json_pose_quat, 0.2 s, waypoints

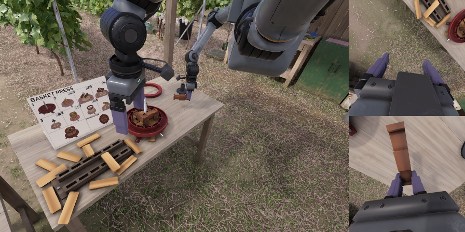R 250 -340 905, 0 0 -100, 25 -97 0, 27. L 324 425 1305, 0 0 -100, 0 -100 0, 94. Base. Camera 156 756 1610, 13 -76 -63, -97 -23 8
{"right": {"position": [0.250, -0.340, 0.905], "rotation": [0.001, 0.992, 0.127, 0.001], "gripper": 0.027}, "left": {"position": [0.324, 0.425, 1.305], "rotation": [0.000, -1.000, 0.000, 0.000], "gripper": 0.094}, "base": [0.000, 0.000, 0.000]}

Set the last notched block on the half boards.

{"right": {"position": [0.295, -0.305, 0.918], "rotation": [0.001, 0.981, 0.196, 0.001], "gripper": 0.000}}
